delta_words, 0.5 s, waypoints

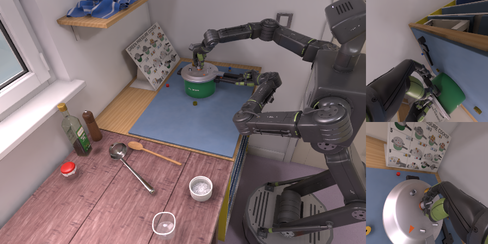R 40 702 1241, 0 100 0, -46 0 89, 16, tips 8 31 123, 24 61 125, 6 64 125, -10 42 56, -22 41 51. L 248 762 1142, -89 30 34, -42 -27 -87, 24, tips 15 -27 124, 24 -65 126, 6 -67 126, -10 -43 56, -22 -42 51. Base. Camera 877, -5 67 74, 100 7 0

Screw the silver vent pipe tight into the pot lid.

R right 1 up 1 away 1 ccw 4 open 17t503491501i500510500m500507500r501499504l500500503 L right 0 close 15t498491498i499502499m500508497r500500500l500500500 B500500500
